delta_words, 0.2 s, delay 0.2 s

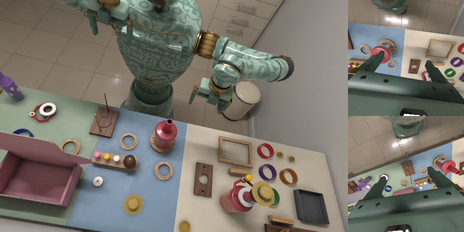R -124 481 561, 0 100 0, 97 0 -26, 110. L 238 605 400, 0 100 0, 97 0 -26, 110. Base. Camera 1678, 16 86 49, 98 -18 0

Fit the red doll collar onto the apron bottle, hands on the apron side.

R right 0 L right 0 B547524534
